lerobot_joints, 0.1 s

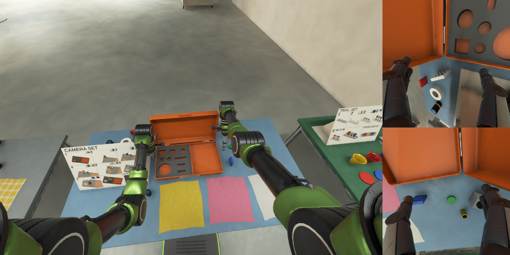R joints 1 49 27 0 -116 -1, 643 -226 138, 0 0 -100, 100 0 0, 126, tips 0 -75 146, 12 74 147, -12 74 147. L joints 0 13 88 0 -111 0, 597 218 141, 49 0 -87, -87 0 -49, 126, tips 0 75 145, 12 -74 147, -12 -74 147. Torso joints 809. Base. Head -2 52. Camera 112 -2 958, 61 -2 -79, -3 -100 0
{"right_j1.pos": 0.5, "right_j2.pos": 48.7, "right_j3.pos": 27.4, "right_j4.pos": -0.4, "right_j5.pos": -116.1, "right_j6.pos": -0.5, "right_grip.pos": 100, "right_thumb_x.pos": 0.0, "right_thumb_y.pos": -74.8, "right_thumb_z.pos": 145.6, "right_index_x.pos": 11.5, "right_index_y.pos": 73.6, "right_index_z.pos": 146.8, "right_middle_x.pos": -11.5, "right_middle_y.pos": 73.6, "right_middle_z.pos": 146.8, "left_j1.pos": -0.4, "left_j2.pos": 13.0, "left_j3.pos": 88.0, "left_j4.pos": 0.1, "left_j5.pos": -111.4, "left_j6.pos": 0.4, "left_grip.pos": 100, "left_thumb_x.pos": 0.0, "left_thumb_y.pos": 75.2, "left_thumb_z.pos": 145.4, "left_index_x.pos": 11.5, "left_index_y.pos": -74.1, "left_index_z.pos": 146.5, "left_middle_x.pos": -11.5, "left_middle_y.pos": -74.1, "left_middle_z.pos": 146.5, "t1.pos": 809.0, "forward.pos": 0.0, "left.pos": 0.0, "turn_left.pos": 0.0, "pan.pos": -1.8, "tilt.pos": 52.1}

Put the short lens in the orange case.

{"right_j1.pos": 0.5, "right_j2.pos": 48.4, "right_j3.pos": 28.1, "right_j4.pos": -0.4, "right_j5.pos": -116.4, "right_j6.pos": -0.5, "right_grip.pos": 100, "right_thumb_x.pos": 0.0, "right_thumb_y.pos": -74.8, "right_thumb_z.pos": 145.6, "right_index_x.pos": 11.5, "right_index_y.pos": 73.6, "right_index_z.pos": 146.8, "right_middle_x.pos": -11.5, "right_middle_y.pos": 73.6, "right_middle_z.pos": 146.8, "left_j1.pos": -2.2, "left_j2.pos": 3.4, "left_j3.pos": 101.3, "left_j4.pos": 0.4, "left_j5.pos": -110.0, "left_j6.pos": 2.3, "left_grip.pos": 100, "left_thumb_x.pos": 0.0, "left_thumb_y.pos": 75.2, "left_thumb_z.pos": 145.4, "left_index_x.pos": 11.5, "left_index_y.pos": -74.1, "left_index_z.pos": 146.5, "left_middle_x.pos": -11.5, "left_middle_y.pos": -74.1, "left_middle_z.pos": 146.5, "t1.pos": 809.0, "forward.pos": 0.0, "left.pos": 0.0, "turn_left.pos": 0.0, "pan.pos": -1.8, "tilt.pos": 52.1}
